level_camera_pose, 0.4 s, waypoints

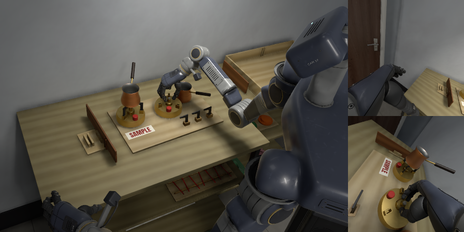R 58 972 1204, 1 100 0, -98 1 -18, 22, tips 15 28 124, 24 65 126, 6 66 125, -10 40 66, -22 39 60. L -188 783 525, -4 62 78, 97 20 -11, 96, tips 15 12 123, 21 -106 124, 4 -106 125, -13 -107 122, -28 -104 102. Base. Camera 1052, 5 67 74, 100 -8 0
R514743551501600500402501482022t500500500i500500500m500500500r500500500l500500500 L453696381496562578597520489096t500500500i500500500m500500500r500500500l500500500 B500500500

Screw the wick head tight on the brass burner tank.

R514744551500600500441500419013t500504501i500494500m501495501
